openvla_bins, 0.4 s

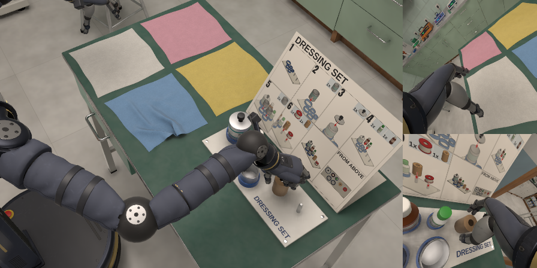R 222 124 1157, 0 58 81, 100 -4 3, 62, tips 15 8 125, 24 85 126, 6 85 126, -10 41 63, -21 39 57. L -323 -361 1382, 0 58 82, -79 50 -35, 96, tips 15 12 123, 21 -106 124, 4 -106 125, -13 -107 122, -28 -104 102. Base. Camera 1895, 0 -58 -82

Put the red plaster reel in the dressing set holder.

128 125 124 128 128 128 181 128 126 128 128 131 128 128 131 128 128 127 130 128 128 129 128 128 128 128 128 128 255 128 128 128 128 128 128 128 128 128 128 128 128 128 128 128 128 128 128
